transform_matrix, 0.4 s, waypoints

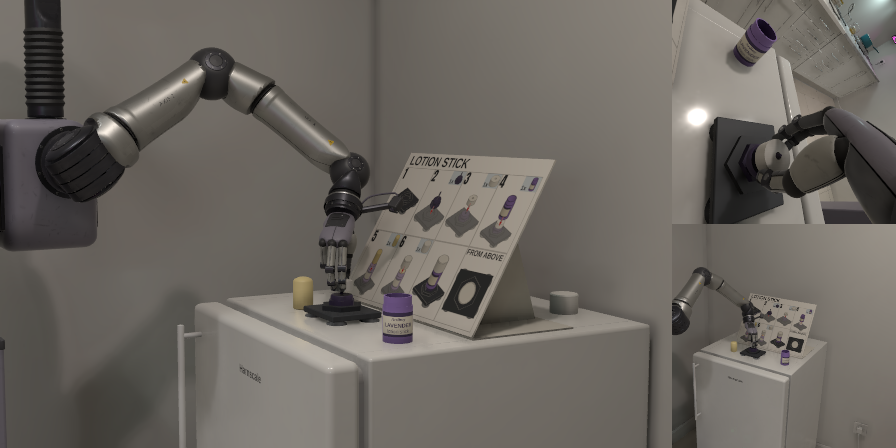R 440 -341 61, -1 0 -100, -72 -69 0, 31, tips 12 17 105, 20 60 106, 5 60 105, -9 36 46. Base. Camera -404 -1760 320, 50 86 -10, 86 -51 0
matrix: 0.691 -0.722 -0.006 0.440 -0.722 -0.692 0.002 -0.341 -0.006 0.003 -1.000 0.061; gripper: 0.031; thumb: 0.012 0.017 0.105; index: 0.020 0.060 0.106; middle: 0.005 0.060 0.105; ring: -0.009 0.036 0.046
base: 0.000 0.000 0.000

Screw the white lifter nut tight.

matrix: 0.993 -0.118 -0.006 0.440 -0.118 -0.993 0.000 -0.343 -0.006 0.001 -1.000 0.062; gripper: 0.038; thumb: 0.012 0.014 0.105; index: 0.019 0.064 0.106; middle: 0.005 0.063 0.105; ring: -0.008 0.035 0.047
